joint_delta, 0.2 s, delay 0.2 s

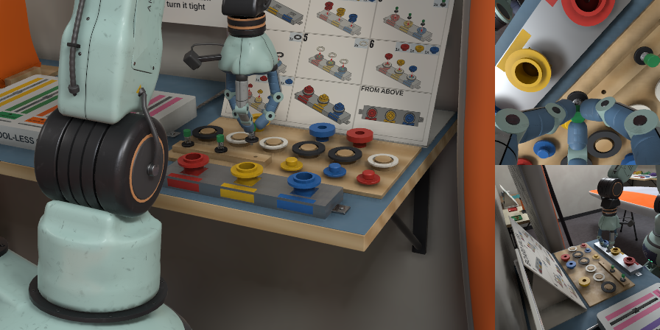R joints -21 6 118 -5 47 -4, 355 140 949, 0 1 -100, 89 46 0, 8, tips 0 -11 146, 10 6 147, -12 7 146. Torso joints 212. Camera -546 -739 1431, 65 64 -41, 69 -72 -4

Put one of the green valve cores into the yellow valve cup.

R526433604503465474492t500508496i489494494m511494494
